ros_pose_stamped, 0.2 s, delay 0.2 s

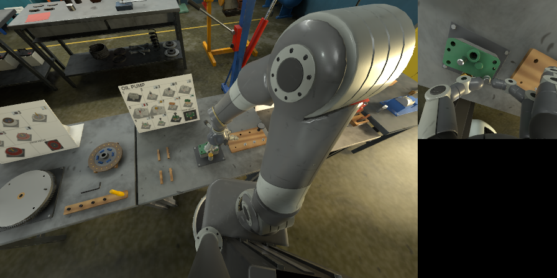R 365 170 85, 0 0 -100, 71 -71 0, 14, tips 0 -20 158, 30 120 161, 0 18 160, -30 124 157. Base. Head 8 60. Camera 6 166 791, 50 7 -87, 14 -99 0
pose: {position: {x: 0.3654, y: 0.1705, z: 0.0855}, orientation: {x: 0.924, y: 0.383, z: 0.001, w: 0.002}}
gripper: {position: 0.0143}
thumb: {thumb_x: 0.0000, thumb_y: -0.0199, thumb_z: 0.1578}
index: {index_x: 0.0303, index_y: 0.1197, index_z: 0.1614}
middle: {middle_x: 0.0000, middle_y: 0.0177, middle_z: 0.1599}
ring: {ring_x: -0.0303, ring_y: 0.1238, ring_z: 0.1574}
base: {forward: 0.0000, left: 0.0000, turn_left: 0.000}
head: {pan: 0.139, tilt: 1.047}

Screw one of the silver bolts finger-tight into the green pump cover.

pose: {position: {x: 0.3651, y: 0.1707, z: 0.0853}, orientation: {x: 0.687, y: 0.726, z: -0.002, w: 0.000}}
gripper: {position: 0.0144}
thumb: {thumb_x: 0.0000, thumb_y: -0.0196, thumb_z: 0.1580}
index: {index_x: 0.0303, index_y: 0.1224, index_z: 0.1587}
middle: {middle_x: 0.0000, middle_y: 0.0178, middle_z: 0.1598}
ring: {ring_x: -0.0303, ring_y: 0.1241, ring_z: 0.1571}
head: {pan: 0.139, tilt: 1.045}
